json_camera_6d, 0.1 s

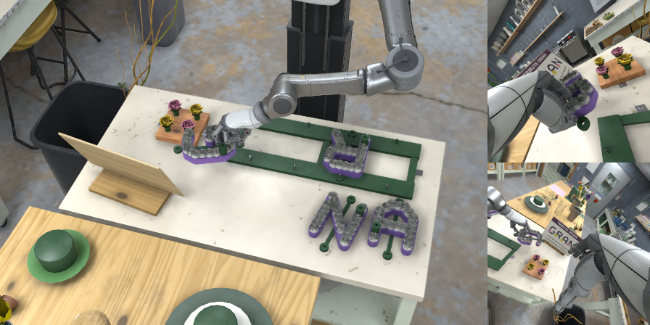R -201 -554 1793, 5 65 76, -39 71 -58, 104, tips 9 -10 133, 25 112 135, 7 113 135, -11 113 131. L -39 -62 1818, -20 65 73, 98 10 18, 27, tips 15 -30 133, 25 -74 135, 7 -74 135, -11 -46 60. Base. Camera 1460, -5 -65 -76
{"right": {"position": [-0.201, -0.554, 1.793], "rotation": [0.919, 0.265, -0.291, -0.390, 0.714, -0.581], "gripper": 0.104, "thumb": [0.009, -0.010, 0.133], "index": [0.025, 0.112, 0.135], "middle": [0.007, 0.113, 0.135], "ring": [-0.011, 0.113, 0.131]}, "left": {"position": [-0.039, -0.062, 1.818], "rotation": [-0.045, -0.754, 0.656, 0.980, 0.095, 0.176], "gripper": 0.027, "thumb": [0.015, -0.030, 0.133], "index": [0.025, -0.074, 0.135], "middle": [0.007, -0.074, 0.135], "ring": [-0.011, -0.046, 0.060]}, "base": [0.000, 0.000, 0.000]}

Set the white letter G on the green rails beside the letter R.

{"right": {"position": [-0.202, -0.555, 1.793], "rotation": [0.919, 0.267, -0.290, -0.391, 0.713, -0.582], "gripper": 0.104, "thumb": [0.009, -0.010, 0.133], "index": [0.025, 0.112, 0.135], "middle": [0.007, 0.113, 0.135], "ring": [-0.011, 0.113, 0.131]}, "left": {"position": [0.027, -0.065, 1.819], "rotation": [-0.201, -0.740, 0.642, 0.961, -0.022, 0.275], "gripper": 0.013, "thumb": [0.016, -0.057, 0.124], "index": [0.024, -0.059, 0.131], "middle": [0.006, -0.062, 0.130], "ring": [-0.011, -0.046, 0.060]}, "base": [0.000, 0.000, 0.000]}
